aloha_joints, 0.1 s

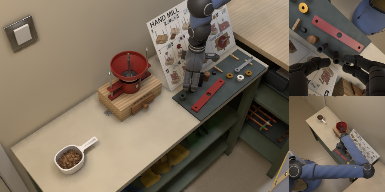R joints 102 57 -124 124 -66 -6 42, 581 -346 67, -1 2 -100, -35 94 2, 32, tips 0 -28 159, 15 26 160, -15 26 160. Torso joints 704. Base. Camera 243 515 1095, 34 -53 -78, -84 -55 0
[1.786, 1.003, -2.159, 2.158, -1.160, -0.112, 0.738, 0.21, 0.000, -0.028, 0.159, 0.015, 0.026, 0.160, -0.015, 0.026, 0.160, 0.704, 0.000, 0.000, 0.000]

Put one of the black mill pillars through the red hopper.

[1.786, 1.003, -2.159, 2.158, -1.159, -0.113, 0.737, 0.15, 0.000, -0.023, 0.159, 0.015, 0.021, 0.160, -0.015, 0.021, 0.160, 0.704, 0.000, 0.000, 0.000]
